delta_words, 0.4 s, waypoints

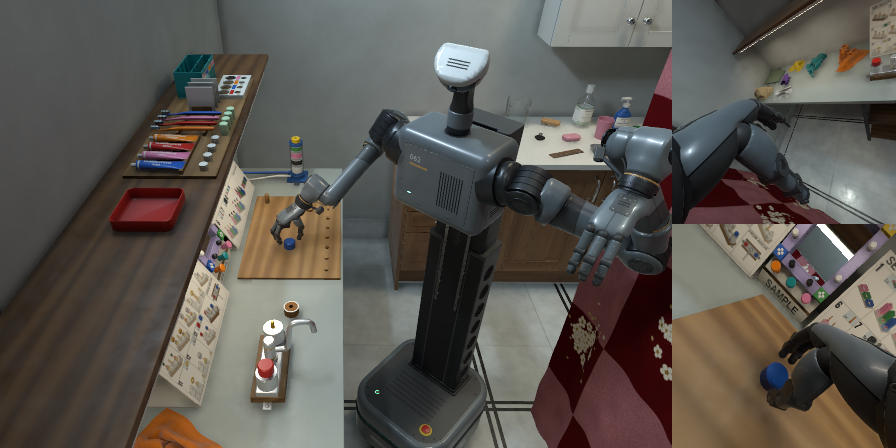R -167 1108 1408, 0 100 -1, -97 0 -23, 53, tips 17 12 123, 27 81 125, 6 81 124, -13 40 67. L 486 613 724, 0 100 0, 69 0 72, 96, tips 17 13 122, 29 -106 123, 6 -107 125, -18 -107 121. Base. Camera 1158, 0 60 80, 100 0 0

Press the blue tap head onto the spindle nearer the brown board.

R down 16 close 14t500507500i500492500m500492500r500500499 L right 0 B500500500
